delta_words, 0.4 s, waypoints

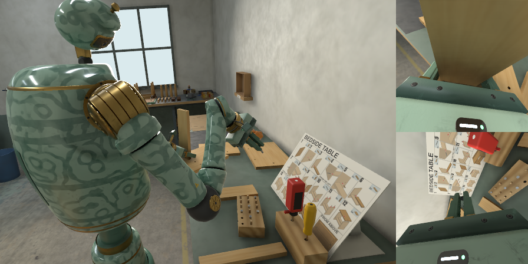R 195 314 726, 69 71 16, -55 65 -52, 8. L -84 504 1116, 63 51 58, 67 1 -74, 76. Base. Camera 1443, -2 32 95, 100 7 0

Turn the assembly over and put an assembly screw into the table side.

R left 1 close 8 L left 23 up 88 near 4 tipnear 4 cw 3 tipleft 22 close 10 B500500500
